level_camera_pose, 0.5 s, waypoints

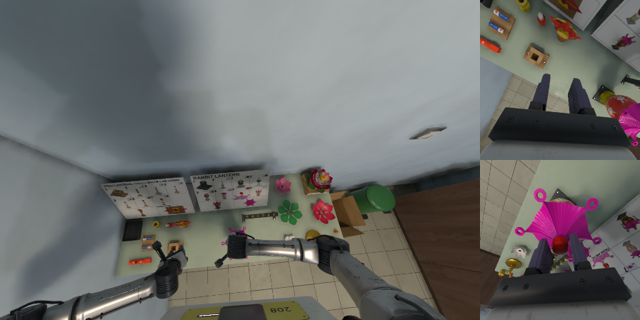R -9 839 -53, 0 100 0, -79 0 61, 34. L -279 818 -89, -18 91 37, 90 0 45, 34. Base. Camera 1057, 0 91 40, 100 0 0
R498710237500600500421500561034 L430704228482591537590500545034 B500500500

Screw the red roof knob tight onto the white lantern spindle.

R498710237500600499410500456034 L430705228
